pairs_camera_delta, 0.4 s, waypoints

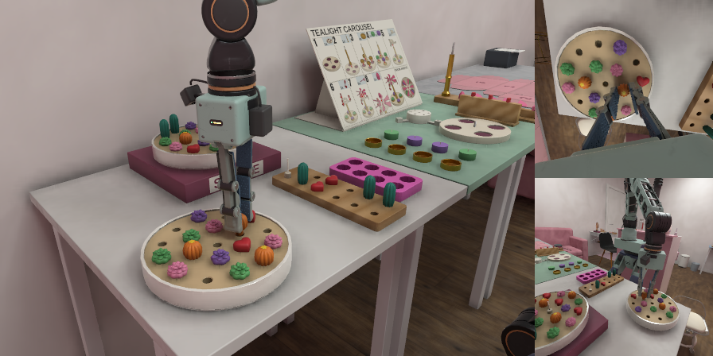R -43 52 635, 2 91 41, 39 -38 84, 24. Camera 377, -2 -91 -41

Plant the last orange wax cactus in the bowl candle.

position x=+0 y=+10 z=+3 rotation rx=+0.2 ry=-0.4 rz=+0.0 grip=-5
